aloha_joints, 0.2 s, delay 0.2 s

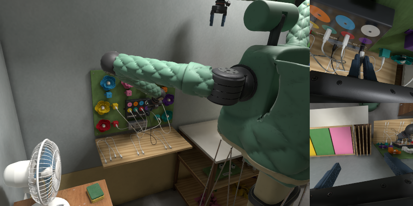R joints -18 135 40 101 -46 93 -144, 659 -337 883, 0 0 -100, 0 100 0, 110. L joints 95 33 -125 108 39 -54 -83, 811 101 243, 58 -4 -81, -8 -100 -1, 11. Torso joints 902. Base. Camera -403 910 906, 76 -53 -38, -56 -83 5
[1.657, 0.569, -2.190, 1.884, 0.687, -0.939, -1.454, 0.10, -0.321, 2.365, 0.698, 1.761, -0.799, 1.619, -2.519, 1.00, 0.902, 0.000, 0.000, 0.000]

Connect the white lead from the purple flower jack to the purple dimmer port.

[1.654, 0.587, -2.199, 1.883, 0.620, -0.874, -1.496, 0.00, -0.321, 2.364, 0.697, 1.761, -0.799, 1.620, -2.519, 1.00, 0.902, 0.000, 0.000, 0.000]
